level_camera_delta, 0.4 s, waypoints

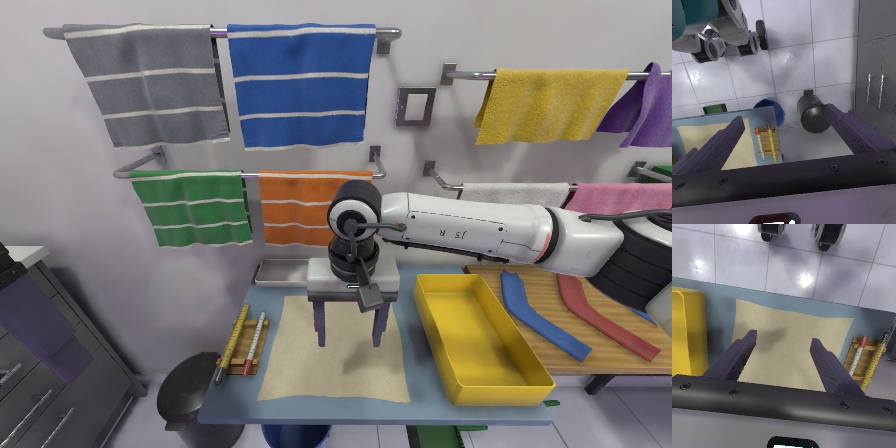R 23 407 274, 0 100 0, -100 0 0, 85. L -326 245 137, 0 100 0, -100 0 0, 128. Base. Head 0 32. Camera 573, 0 53 85, 100 0 0

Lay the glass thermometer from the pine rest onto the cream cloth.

R564516491499500500455 L500500500500500500500
